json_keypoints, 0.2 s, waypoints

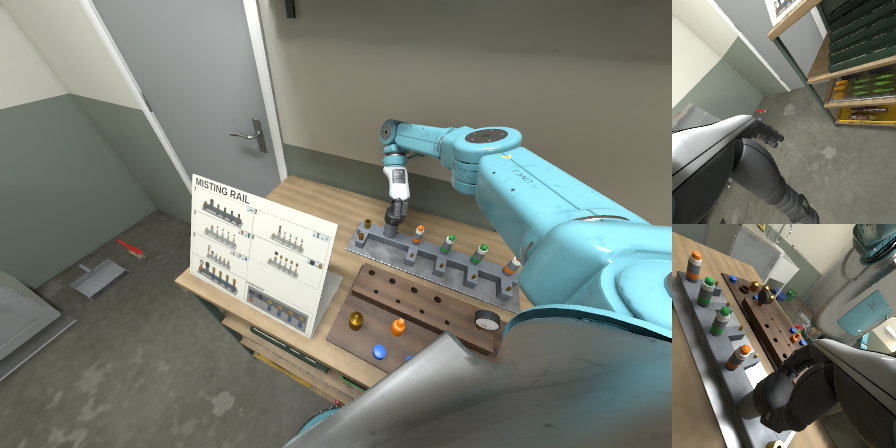R 455 -437 984, 0 0 -100, -85 52 0, 49, tips 15 13 124, 24 77 126, 6 77 126. L 149 400 754, 0 0 -100, -100 0 0, 96, tips 15 12 123, 21 -106 124, 4 -106 125. Base. Head -30 46. Camera 115 -40 1439, 61 -35 -71, -50 -87 0
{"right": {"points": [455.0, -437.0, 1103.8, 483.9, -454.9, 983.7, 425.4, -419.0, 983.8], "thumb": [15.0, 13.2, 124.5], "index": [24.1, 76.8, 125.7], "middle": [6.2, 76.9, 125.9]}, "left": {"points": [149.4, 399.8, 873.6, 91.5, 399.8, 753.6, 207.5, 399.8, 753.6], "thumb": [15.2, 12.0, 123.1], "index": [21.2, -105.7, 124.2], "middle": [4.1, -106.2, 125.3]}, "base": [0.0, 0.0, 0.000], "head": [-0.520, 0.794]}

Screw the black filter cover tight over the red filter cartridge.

{"right": {"points": [454.4, -437.3, 1102.8, 469.6, -458.2, 982.9, 439.4, -417.1, 982.7], "thumb": [17.0, 39.3, 119.4], "index": [22.5, 64.8, 123.7], "middle": [6.2, 64.3, 121.9]}, "left": {"points": [149.7, 399.6, 873.6, 91.7, 399.6, 753.6, 207.7, 399.6, 753.6]}, "base": [0.1, 0.0, 0.000]}
